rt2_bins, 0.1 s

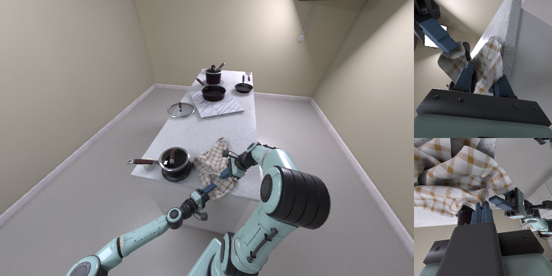R 192 -386 1013, 42 32 -85, -64 77 -2, 3. L 206 -328 940, -13 -98 -14, -16 16 -98, 40. Camera 10 -61 1623, 48 -54 -69, -75 -67 0

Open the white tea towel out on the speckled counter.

0 128 128 128 128 128 128 240 129 128 128 127 126 122 146
